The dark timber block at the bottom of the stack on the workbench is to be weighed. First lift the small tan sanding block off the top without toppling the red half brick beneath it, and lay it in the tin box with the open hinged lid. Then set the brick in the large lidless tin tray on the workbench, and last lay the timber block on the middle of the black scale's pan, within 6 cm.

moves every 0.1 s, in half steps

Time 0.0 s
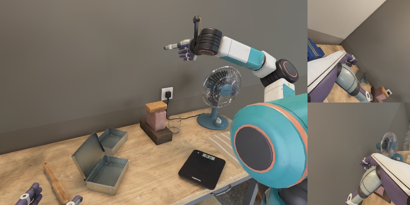C525 R523540470420527554559521578093t515490622i521603619m504605623r487605619l472601598e619556434 L449593328535503594593491465093t515510622i521397619m504395623r487394619l472399598e501657258

hold
Rt500498500i500502499
Rt500491498i500510495m500506497r500503499
Rt499482493i500517490m500511493r500507496l499506496
Rt500478487i500522484m500518487r500519487l498513490
Rt501481485i500517485m500518486r500521485l497519482
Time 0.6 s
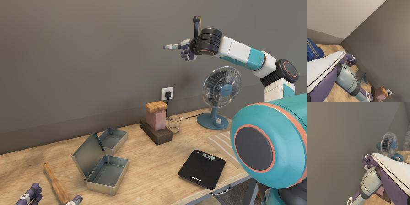C525 R523540470420527554559521578093t515470614i521623607m504619614r487618612l470610592e619556434 L449593328535503594593491465093t515510622i521397619m504395623r487394619l472399598e501657258

Rt499490490i500511489m500512490r500517487l497517482
Rt500496494m500510491r500507493
Rm500506495r500505494
hold
R501500502
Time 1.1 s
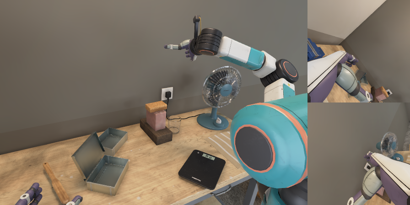C525 R523540470420527554559521578093t515463605i521630599m504632603r487632599l468624577e619556434 L449593328535503594593491465093t515510622i521397619m504395623r487394619l472399598e501657258

R503500507496502506500
R508502516490506516500
R513504527481510526500 L502498499
R516508539476514538500e501528513
R520514548468518545500e502534514
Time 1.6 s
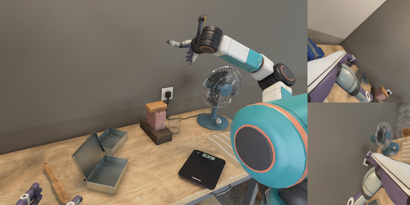C525 R526541478420516557558547567093t515463605i521630599m504632603r487632599l468624577e619560436 L449593328535503594593490465093t515510622i521397619m504395623r487394619l472399598e501657258

R521522556463520552500e499544518
R522530562457526559500e496550520
R522542567450530565500e489552520
R519554570445534567500e489560520
R517564569441538569500e479560521
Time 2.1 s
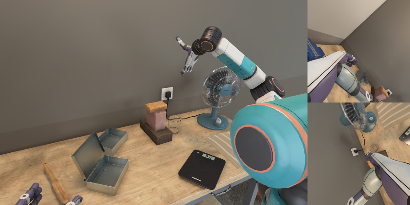C525 R532552497433502575525595520093t515463605i521631599m504632603r487632599l468624577e617575442 L449593328535503594593491465093t515510622i521397619m504395623r487394619l472399598e501657258

R510576564437542569500e478566519
R502586556432544569500
R493592547429546566500
R482598537426546560500e464554512
R472596526426544554500e464548508 L500500500
